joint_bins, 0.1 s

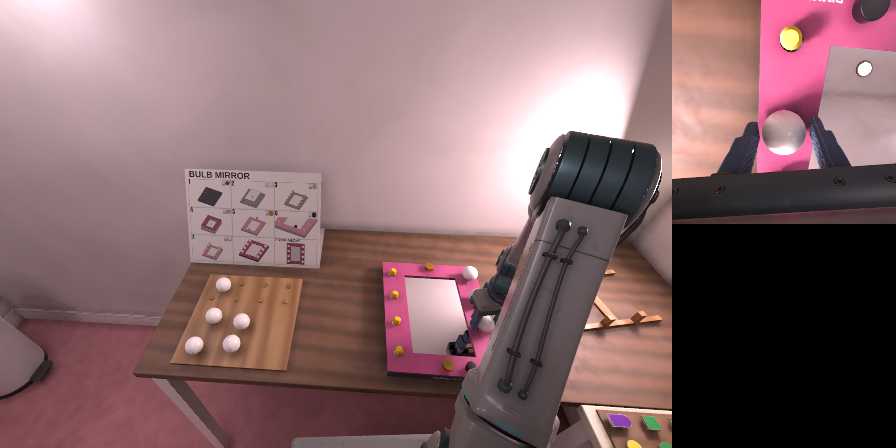R joints 30 39 -4 117 6 24 -42, 433 -245 56, 0 0 -100, -7 100 0, 51. Torso joints 523. Base. Camera 8 148 782, 75 -2 -67, -2 -100 0

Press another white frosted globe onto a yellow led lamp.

128 128 128 128 128 128 128 124 128 128 128 128
